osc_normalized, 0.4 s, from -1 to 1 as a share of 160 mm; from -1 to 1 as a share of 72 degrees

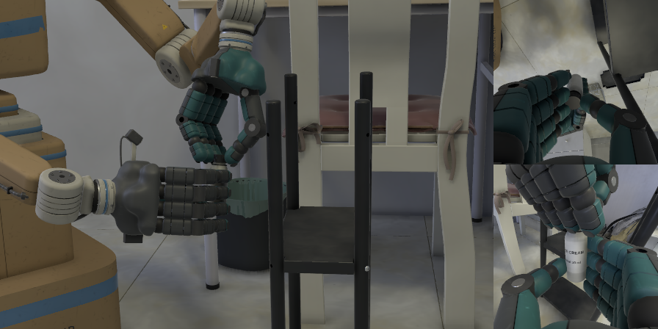R 634 222 434, 24 96 -16, 96 -21 17, 27, tips 0 -27 179, 43 26 184, 14 26 184, -14 26 184, -43 26 183. L 629 255 516, 12 -27 -95, 89 46 -2, 15, tips 0 21 179, 43 -20 183, 14 -20 183, -14 -20 183, -43 -20 183. Camera 1800 -537 862, -78 57 -25, 59 81 -3

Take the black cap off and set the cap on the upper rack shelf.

[0.000, 0.000, 0.000, 0.000, 0.000, 0.000, 0.85, 0.000, 0.000, 0.000, 0.000, 0.000, 0.000, 0.000, 0.000, 0.000, 0.000, 0.000, 0.000, 0.000, 0.000, 0.000, -0.004, 0.006, -0.004, -0.005, 0.013, 0.054, 0.99, 0.000, 0.000, 0.000, 0.000, 0.000, 0.000, 0.000, 0.000, 0.000, 0.000, 0.000, 0.000, 0.000, 0.000, 0.000]
